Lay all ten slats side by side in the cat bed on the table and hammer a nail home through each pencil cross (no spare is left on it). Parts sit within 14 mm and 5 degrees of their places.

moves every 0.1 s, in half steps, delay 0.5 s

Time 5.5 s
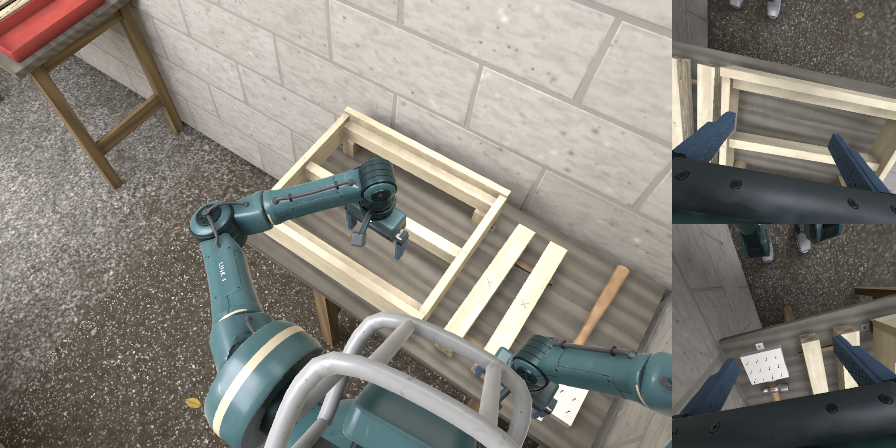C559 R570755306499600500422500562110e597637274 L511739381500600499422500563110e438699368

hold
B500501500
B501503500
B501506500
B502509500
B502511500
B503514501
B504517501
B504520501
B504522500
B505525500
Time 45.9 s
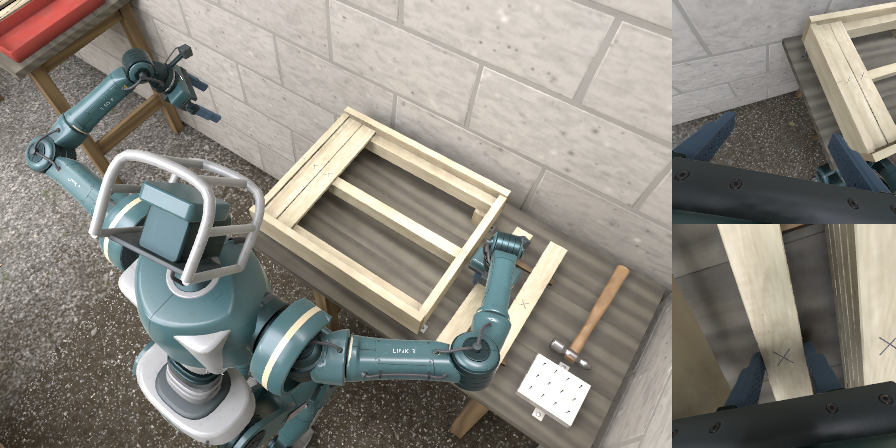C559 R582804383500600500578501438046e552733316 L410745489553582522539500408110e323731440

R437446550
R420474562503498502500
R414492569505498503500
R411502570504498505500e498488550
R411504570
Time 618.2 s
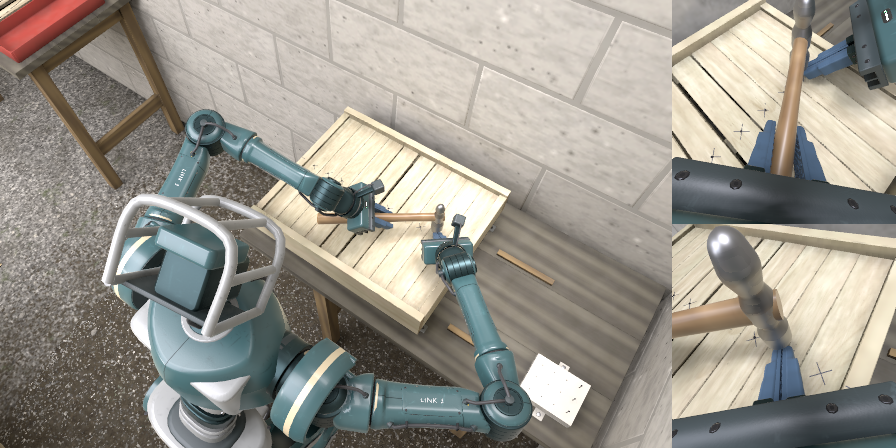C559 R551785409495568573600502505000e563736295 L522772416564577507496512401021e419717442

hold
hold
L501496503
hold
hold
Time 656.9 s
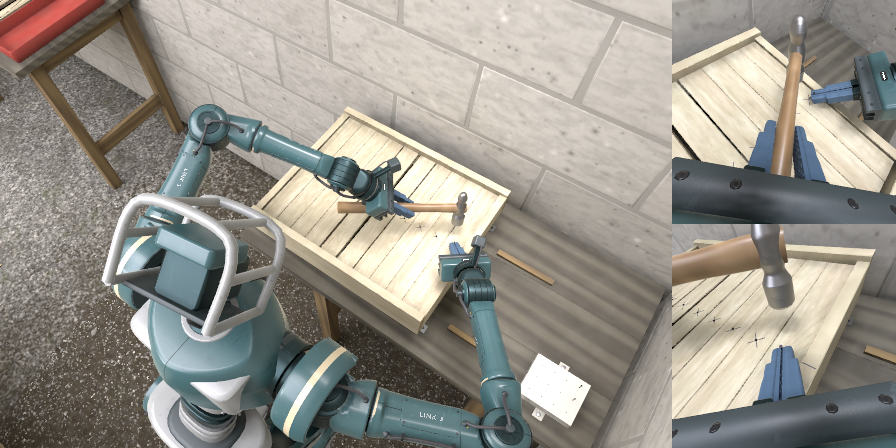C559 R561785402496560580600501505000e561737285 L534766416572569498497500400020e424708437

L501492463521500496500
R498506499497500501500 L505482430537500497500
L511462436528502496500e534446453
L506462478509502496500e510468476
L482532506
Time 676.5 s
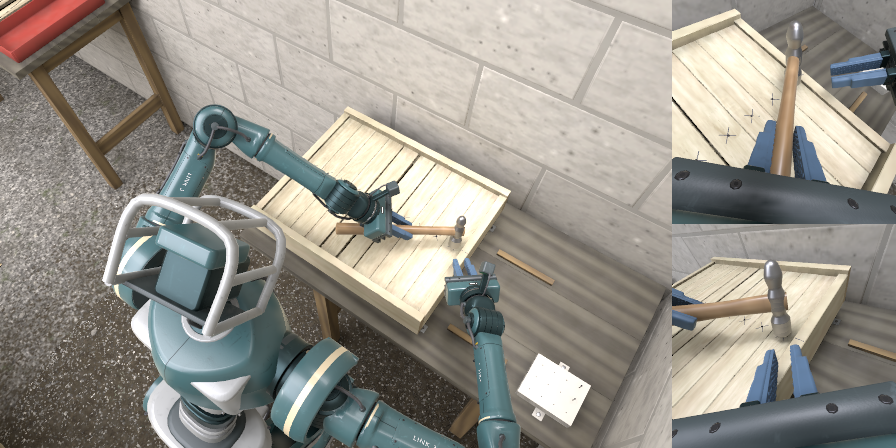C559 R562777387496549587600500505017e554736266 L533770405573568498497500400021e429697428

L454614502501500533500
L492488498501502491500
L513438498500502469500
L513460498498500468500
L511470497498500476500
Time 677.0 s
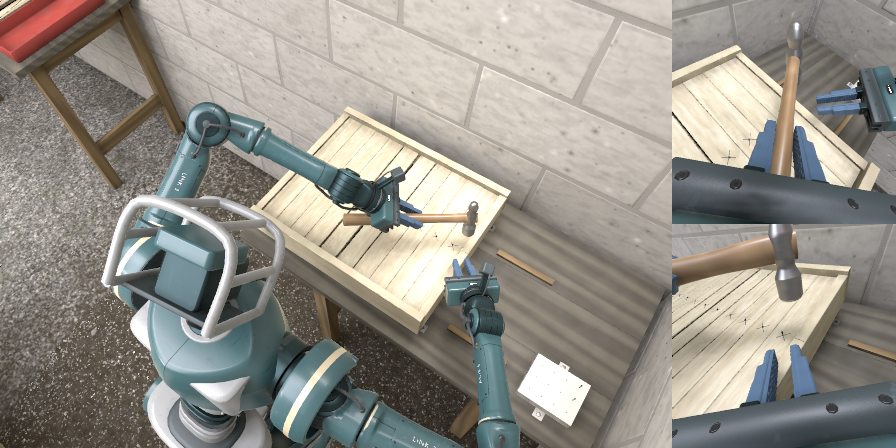C559 R562777387496549587600499505017e554736266 L533771405565576498497500400021e433700428

L515454498500502481500
L538392500501500472500e485472493
L554350500499500467500e486456480
L516458500500500500500e505486489
L454632502501500548500e530540509
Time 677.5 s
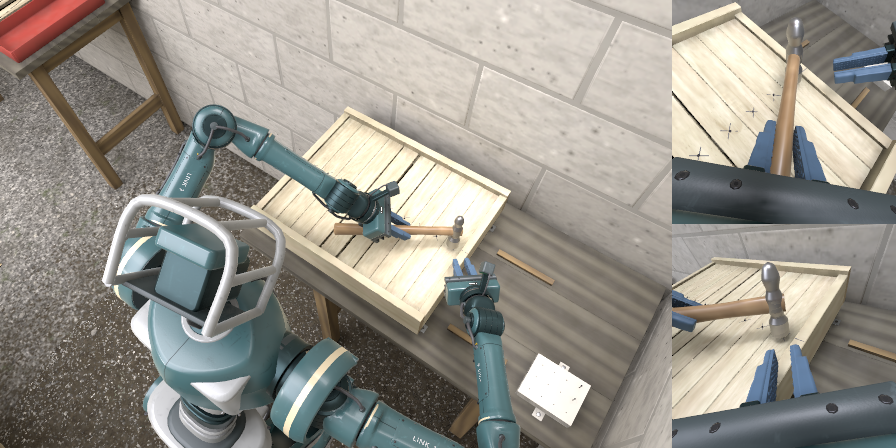C559 R562777387496549587600499505017e554736266 L532772405572569498497500400021e429698429

L424716505500500570500
L457614502501500533500
L497490498501500491500
L517442499501500472500
L514460499499502471500e482492506
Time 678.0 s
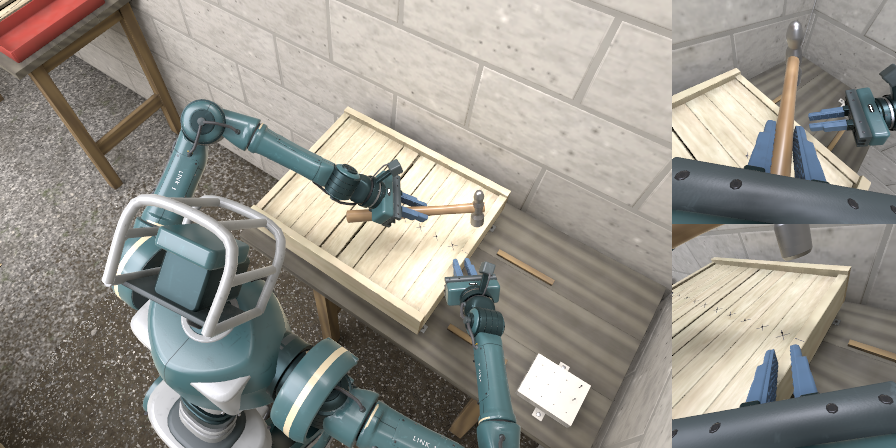C559 R562777387496549587600499505017e554736266 L537758405577564498497500400021e430696427

L510470499498502476500e483500508
L514454497498500480500e484498507
L538390500499500471500
L554350500499500467500
L515462502502500501500e505480484
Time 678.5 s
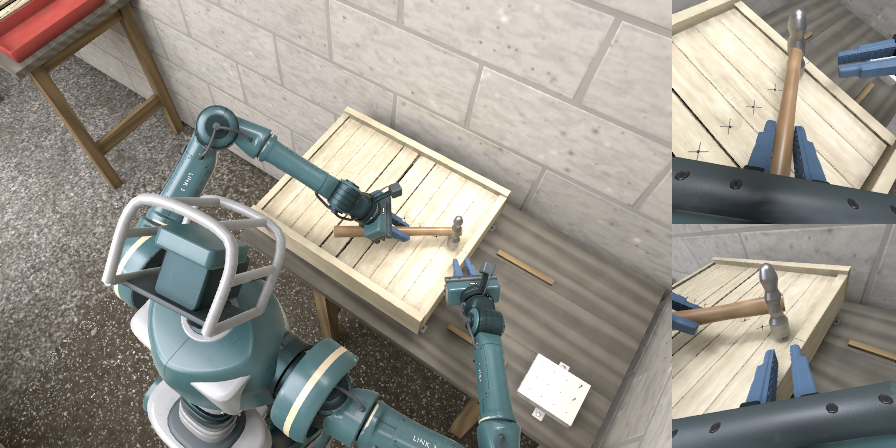C559 R562777387496549587600499505017e554736266 L531773405569572498497500400021e430698429

L454632502503500549500e533524496
L424716505502500569500e549562509
L456614504499500528500
L496492500500500481500
L516440496499500467500
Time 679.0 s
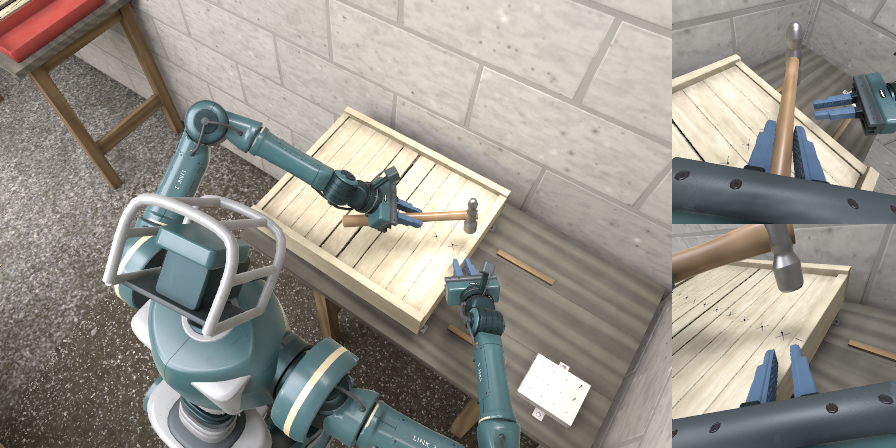C559 R562777387496549587600499505017e554736266 L540751405583556497497500400021e427693427

L518448497498502473500
L511458497498502480500
L502460501500500484500
L495476501e488496504
L499490502e497492498
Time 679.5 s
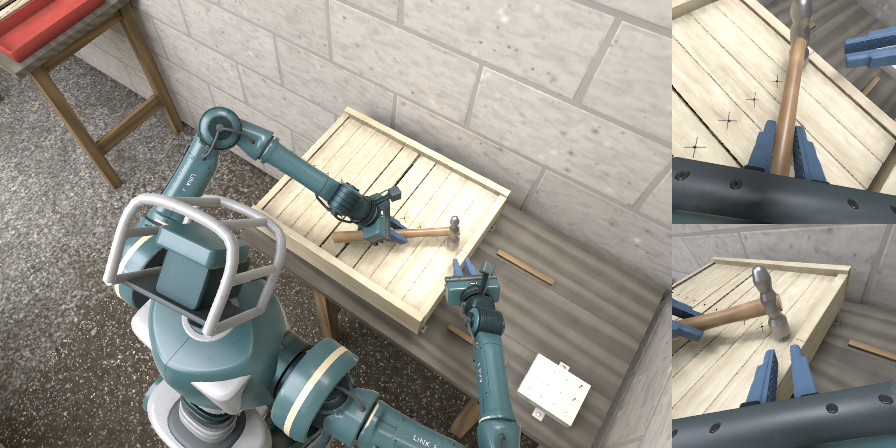C559 R562777387496549587600499505017e554736266 L530775406569573498497500400021e430699430

hold
hold
hold
hold
hold
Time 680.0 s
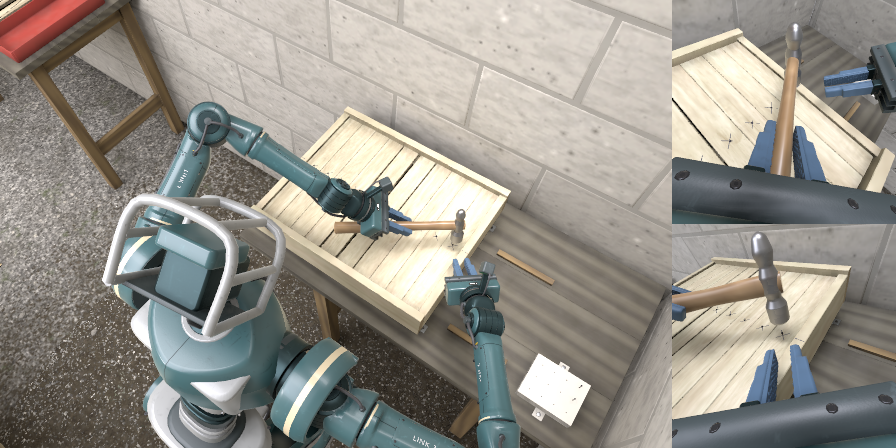C559 R562777387496549587600499505017e554736266 L532767405577564498497500400021e426699431

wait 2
L534414497499500483500
L558364498498500476500
L515476498501502510500
L449656504502500558500
L428708507502498567500e551554501
L468578502499500521500e519520500
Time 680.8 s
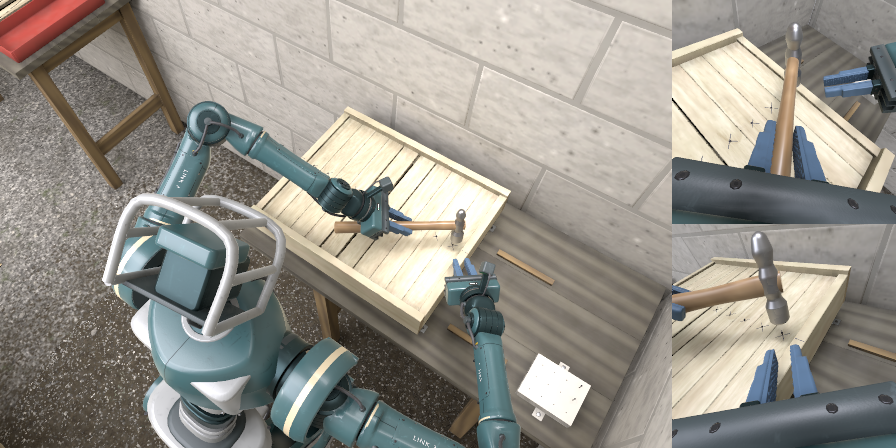C559 R562777387496549587600499505017e554736266 L532767405577564498497500400021e426697430

L505470496500502484500e491482495
L517442499500500469500e482472496
L513466498499500471500e485490502
L510468499497502477500e483498508
L520438498499502478500e481494507
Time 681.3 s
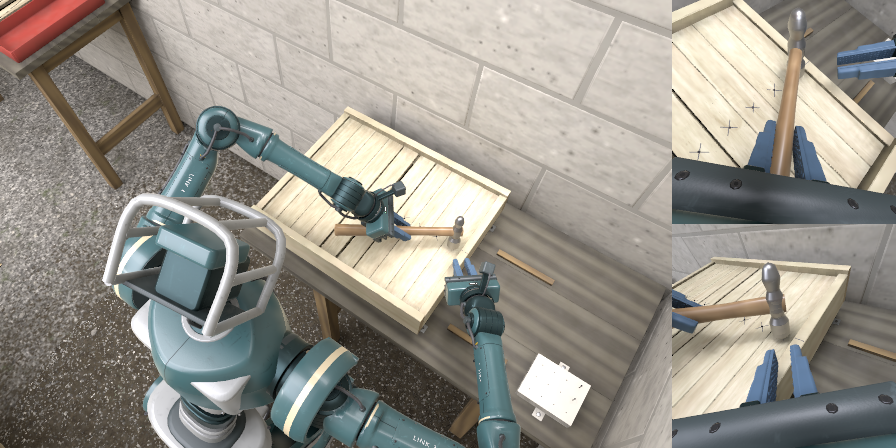C559 R562777387496549587600500505017e554736266 L529780406558581498497500400021e433699427

L545372499500500469500e479478499
L547370500499500474500e486474489
L498504503502500513500e508504498
L446658504502500555500
L430700504501500564500
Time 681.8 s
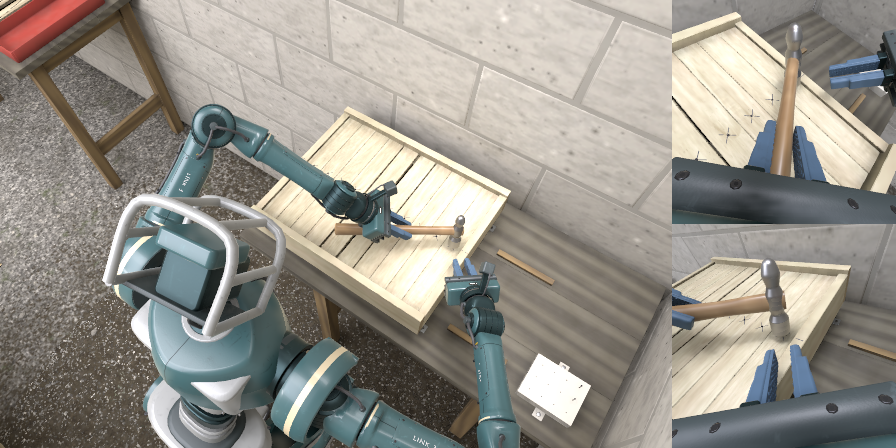C559 R562777387496549587600500505017e554736266 L532769405574567497497499400021e429694427

L467584501500500523500
L504474498500500484500
L517442499500500469500
L513464498499502471500
L510470499499502478500e484502511
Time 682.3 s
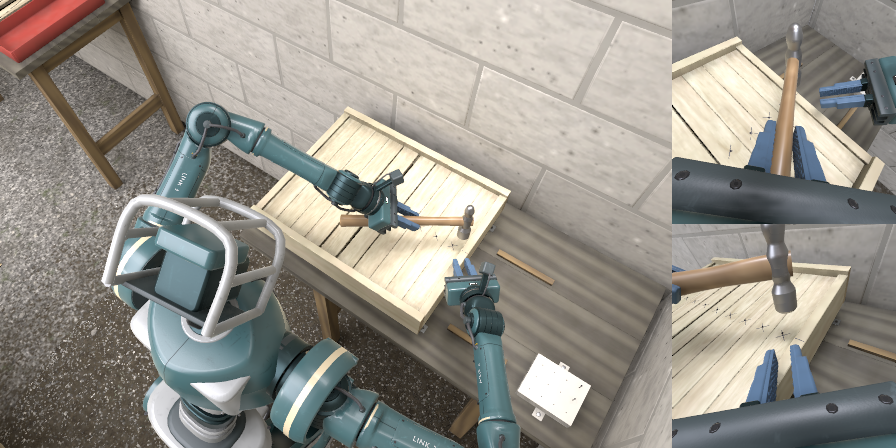C559 R562777387496549587600499505017e554736266 L531773405564577498497500400021e433698427

L517444499498500480500e484492504
L543376498500500469500e481474493
L550360498500500469500e486466484
L506484501500500507500e505492491
L451640503502500550500e533540508
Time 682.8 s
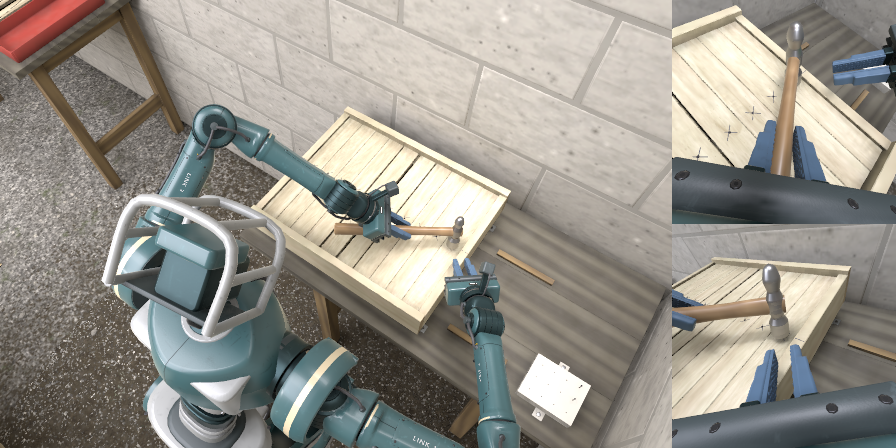C559 R562777387496549587600499505017e554736266 L532772405573569497497500400020e429696428

L427710505501500568500e548572517
L461604502500500531500e524534507
L498488499500502488500e495488497
L517444499502500471500
L513462498499500471500
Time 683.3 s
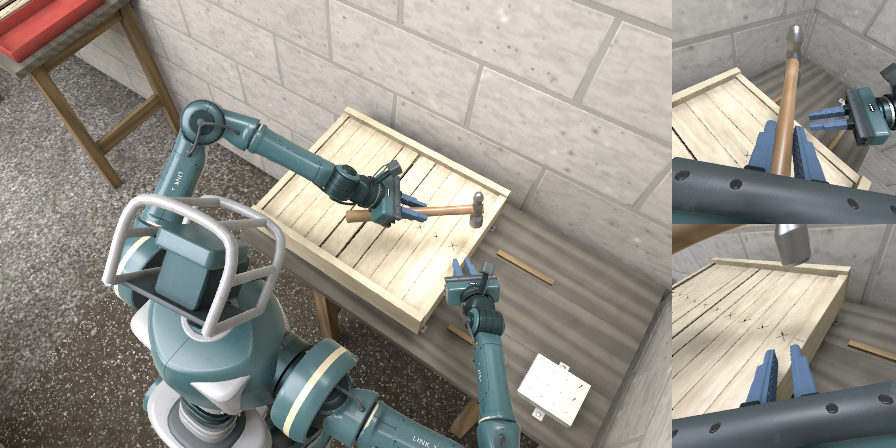C559 R562777387496549587600499505017e554736266 L536759405576565498497500400020e430694426

L510470499498502476500
L514452499498502480500e481502512
L538388500499500471500
L556344497499500467500e484458481
L520450503501500498500e503474480
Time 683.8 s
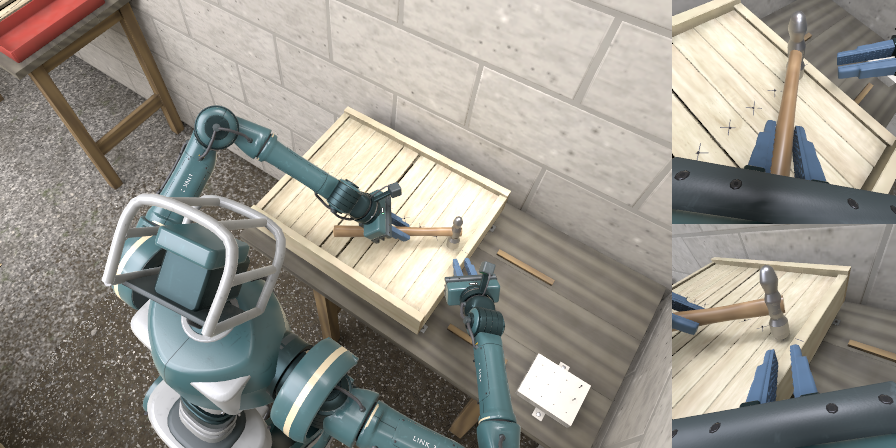C559 R562777387496549587600499505017e554736266 L531773405570571499497501400020e430696427

L463610503503500542500e525534508
L427710505501498568500e542580528
L447640503e527554517
L486522501501500491500e495502504
L511452497500502469500e478484505
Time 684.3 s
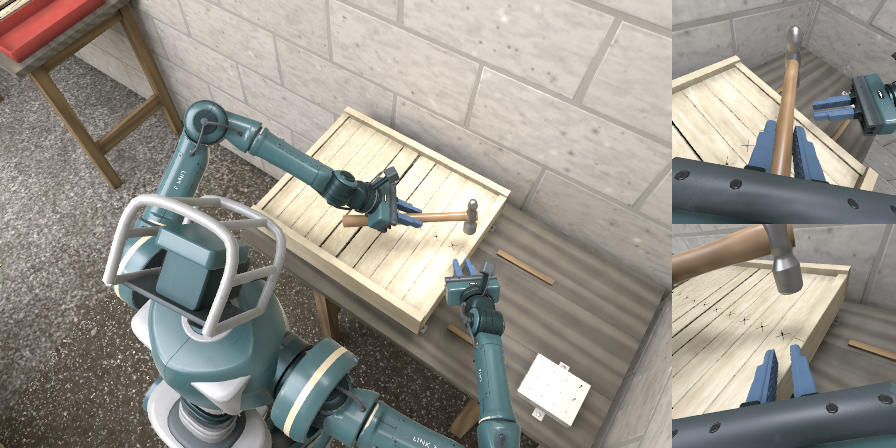C559 R562777387496549587600499505017e554736266 L540750405583555497497500400020e427690425

L520440498500502469500
L514452497499502478500
L503464499498502485500
L497472501500500488500
L497486501
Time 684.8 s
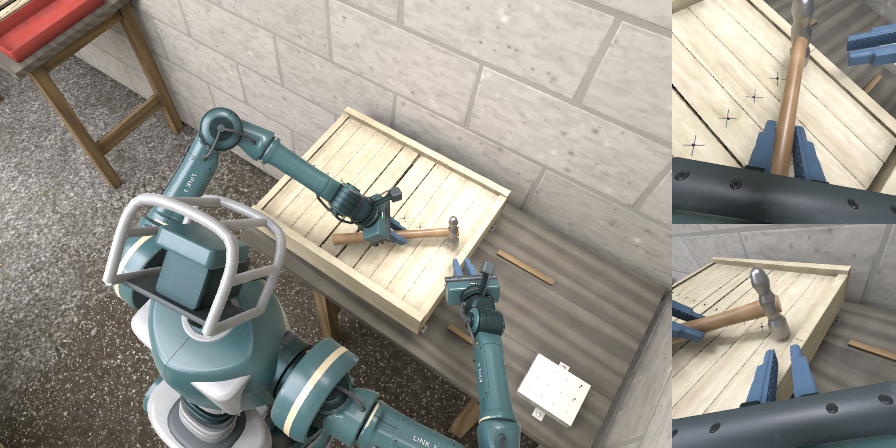C559 R562777387496549587600499505017e554736266 L530776406567574498497500400020e430699429

L500492500500500496500
hold
hold
L505484499499500495500
L536414498500500481500e499472483
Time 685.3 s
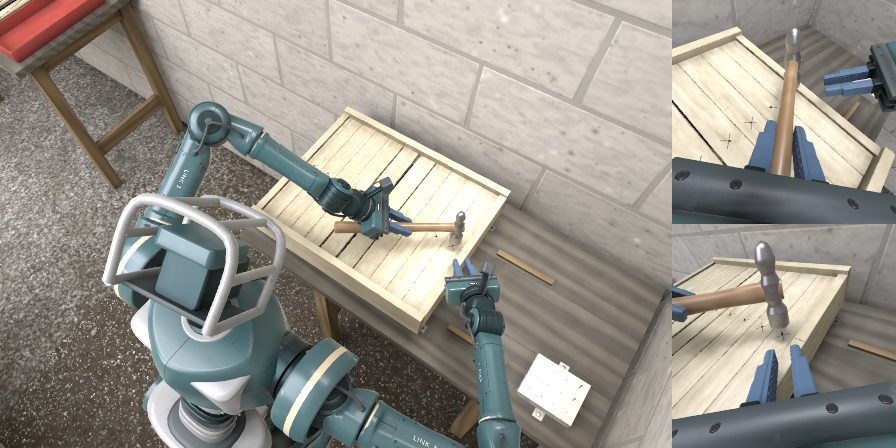C559 R562777387496549587600499505017e554736266 L532767405577564498497500400020e426700432

L559366499499500474500e504448467
L517476499500500507500e517476475
L452648501501500552500e537536501
L424712505501500568500
L462592500501500526500
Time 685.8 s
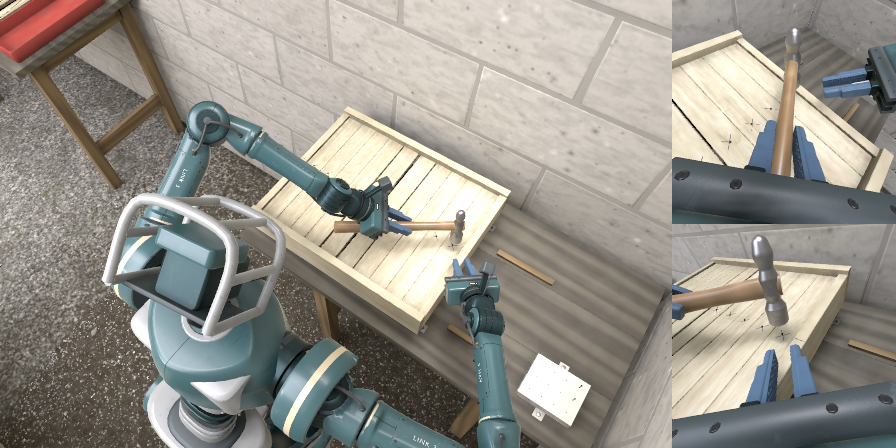C559 R562777387496549587600500505017e554736266 L533765405578562497497499400020e426698431

L501480498501500487500
L517446499500502469500
L512466500499502471500e480502514
L510468499498500476500e483506513
L518442497499500478500e484498507
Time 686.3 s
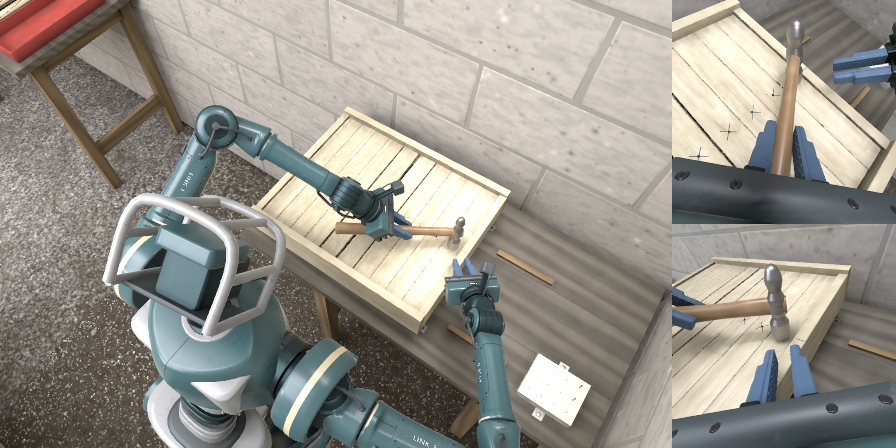C559 R562777387496549587600500505017e554736266 L529779405561580498497499400020e432700429

L543376498500500469500e483478497
L551358501501500472500e490462482
L503490502500500512500e510484483
L445660502501500557500e536538503
L425706504500500566500e544562513
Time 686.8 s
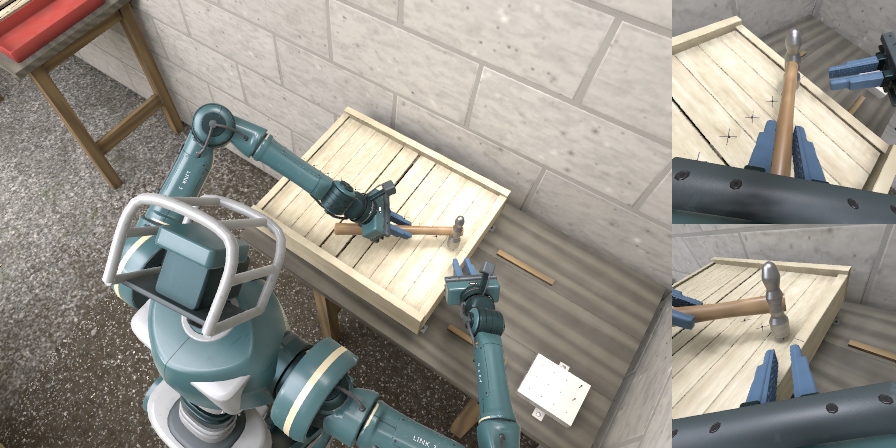C559 R562777387496549587600500505017e554736266 L533769405576565498497500400020e428699430

L468578502500502519500
L503472499501500482500
L515446498500500469500
L511466497499502471500
L510468499497502477500
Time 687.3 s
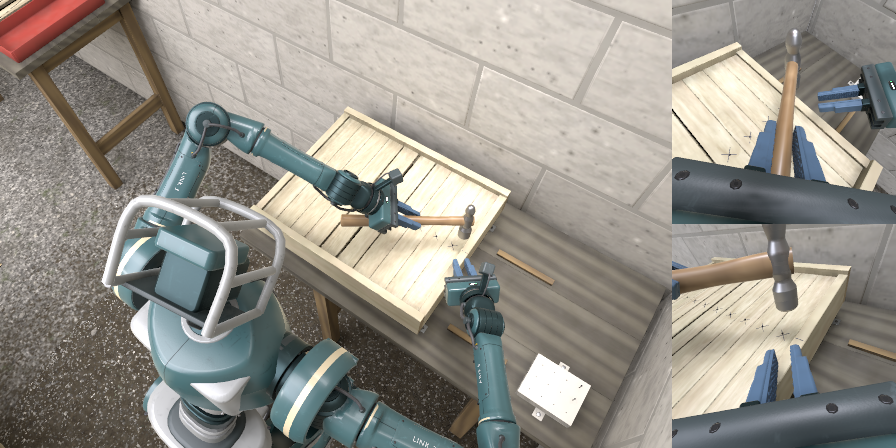C559 R562777387496549587600500505017e554736266 L532773405565576498497500400020e432700428

L522436499499500478500e486492503
L548368499500500469500e490464485
L549370497501500475500e497456475
L496512502501500517500e513484482
L440672506501500559500e537536501
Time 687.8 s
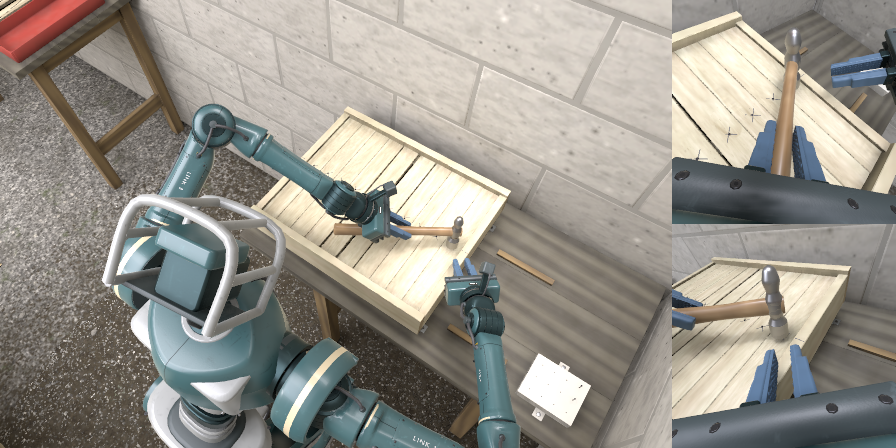C559 R562777387496549587600500505017e554736266 L532771405575566497497500400020e427701432

L430694504500500561500
L471566501500500516500
L505472499500500481500
L515452498500502469500
L511466497499502471500e481510516
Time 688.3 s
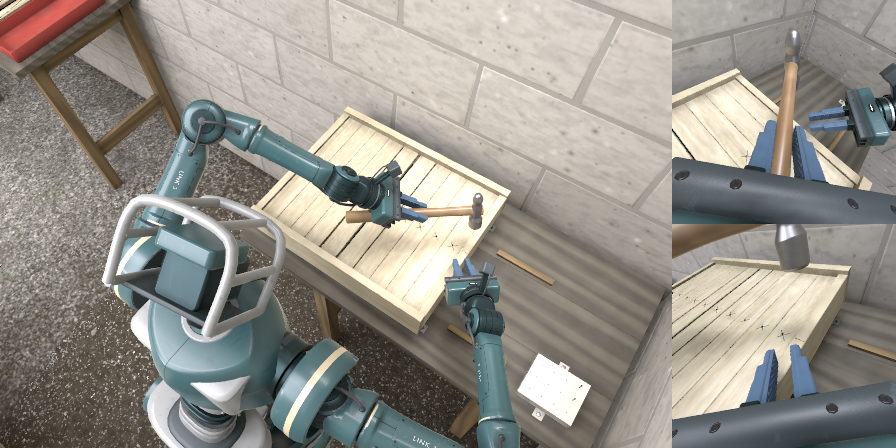C559 R562777387496549587600499505017e554736266 L536761405575566498497500400020e430697428

L511464497497502477500e482508515
L523430497499500478500e484496507
L549362500501500468500e485476493
L547374500500500477500e495460478
L490528501501500522500e516484482
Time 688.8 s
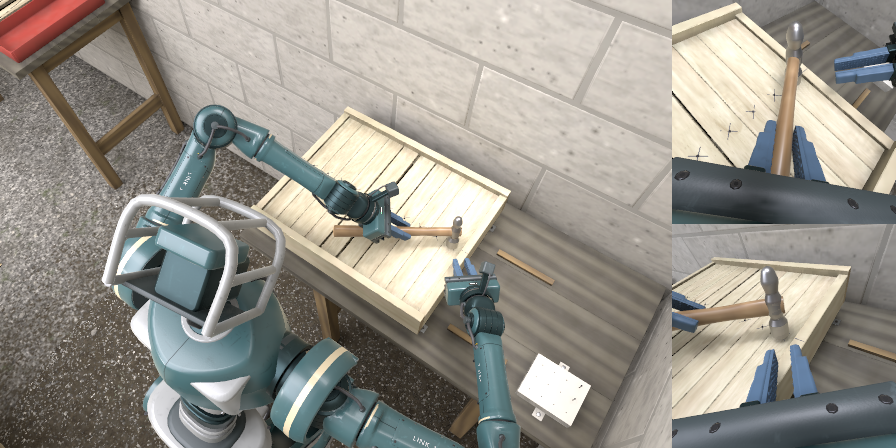C559 R562777387496549587600499505017e554736266 L532772405573568498497500400020e428700431

L436684505501498564500e540536499
L430688504501500557500e539552509
L474558501500500504500
L504466498499500474500
L521442496498502468500
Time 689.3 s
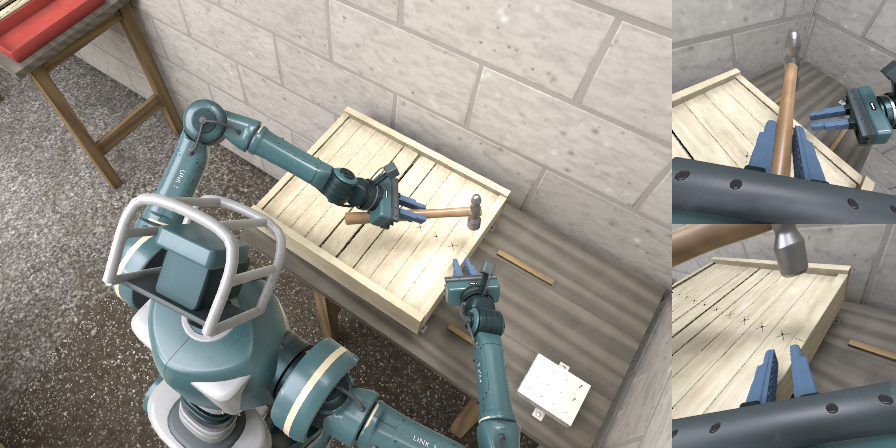C559 R562777387496549587600499505017e554736266 L539751405583555497497500400020e428693427

L517452499499502474500
L505462499499502483500e479510515
L499466502501500487500
L497482501
L499492502
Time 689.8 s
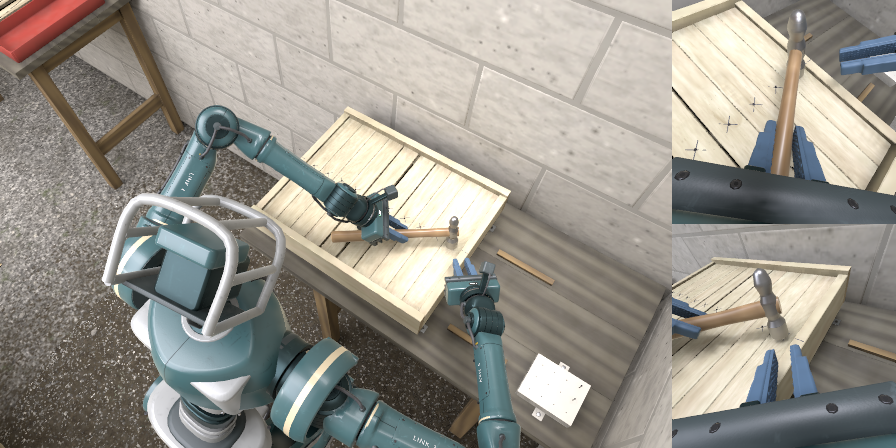C559 R562777387496549587600499505017e554736266 L531773405572569498497500400020e428701431

hold
hold
L540412499498500480500e501476487
L569356498499500471500e508452467
L525464497501500505500e521462466
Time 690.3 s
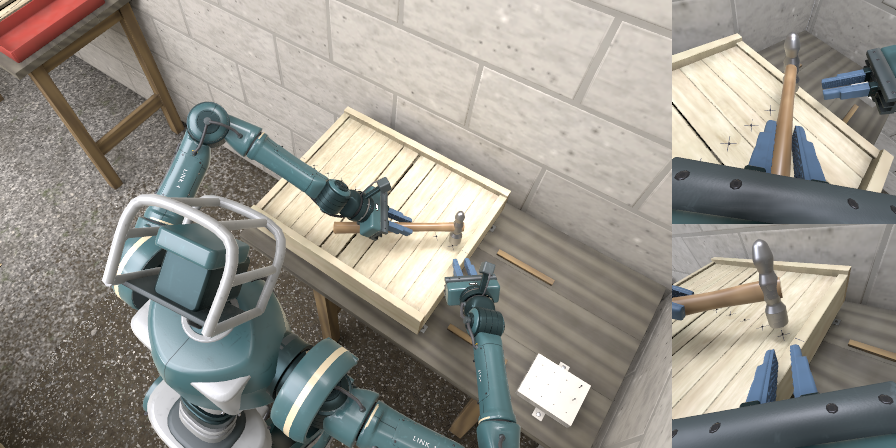C559 R562777387496549587600499505017e554736266 L532767405579561497497500400020e425702433

L452646501503500553500e537518490
L421712506501498568500
L461594502499500525500
L500484500499500486500
L515448498500502469500
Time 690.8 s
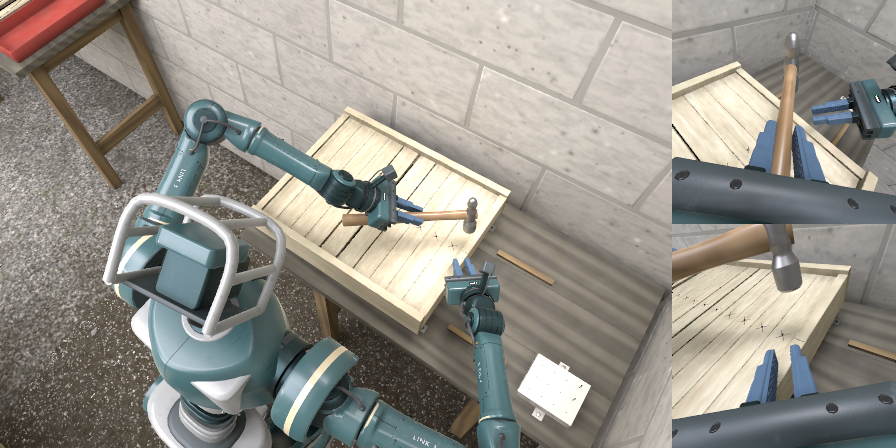C559 R562777387496549587600499505017e554736266 L541749405585553497497500400020e428693427

L511466497500502469500e479512520
L510468499498502476500e482514517
L519442500498500480500e484504511
L545376499499500471500
L555356498501500472500
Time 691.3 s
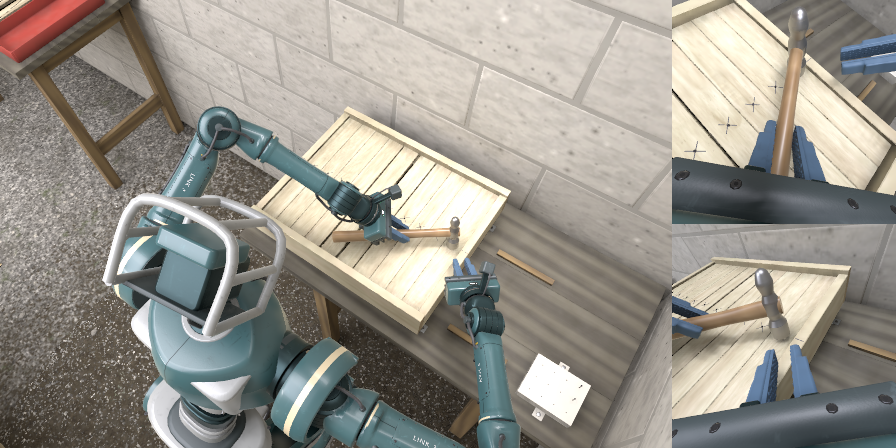C559 R562777387496549587600499505017e554736266 L532773405570572498497500400020e430699430

L504490500501500510500
L442656502502500555500e535508484
L424702505501500564500
L467582501501500522500
L504482498499500486500
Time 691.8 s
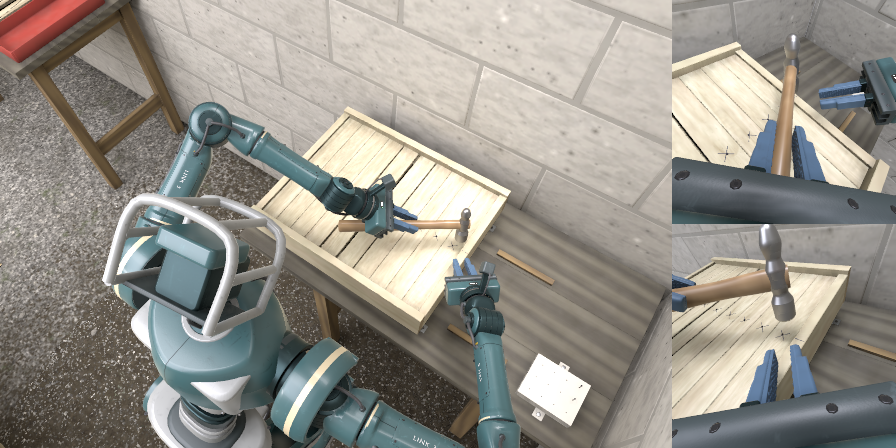C559 R562777387496549587600500505017e554736266 L539754405584554497497499400020e427697430

L514452497499502471500
L510466499499502471500e477518523
L510466499498500476500e481516519
L522436499499500478500e485502510
L548368499500500469500
